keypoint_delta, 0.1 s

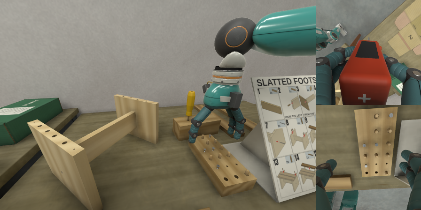R 159 196 261, 1 100 -1, 98 -1 20, 114, tips 0 -66 146, 12 65 147, -12 65 147. L -527 -65 -33, -1 100 -2, -84 1 54, 35, tips 0 24 143, 12 -27 146, -12 -27 146. Base. Head 0 22. Camera 1068, 0 38 93, 100 0 0

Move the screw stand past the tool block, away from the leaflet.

R522520504496499500505500502t500500500i500500500m500500500 L500499500513500492488500508t500457475i500539483m500540481 B500500500
